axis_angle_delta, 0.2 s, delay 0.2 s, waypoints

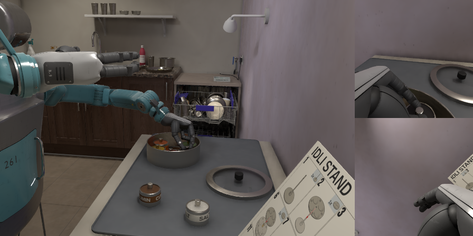R 445 -158 408, 19 98 9, 98 -18 -10, 96, tips 15 -12 123, 21 106 124, 4 106 125. L 599 265 62, 26 -62 -74, -92 -39 0, 5, tips 16 -32 124, 16 -58 126, 6 -45 63. Camera 606 -710 456, -4 96 -29, 100 5 2

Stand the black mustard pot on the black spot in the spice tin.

right position: 0.1 0.0 0.0; rotation: 0.00 0.93 -0.36 0.2
left position: -1.0 0.0 3.0; rotation: 0.74 0.21 -0.64 0.4; gripper: 1.5; thumb: -0.1 0.6 0.0; index: -0.1 -0.8 0.0; middle: 0.0 0.2 0.6
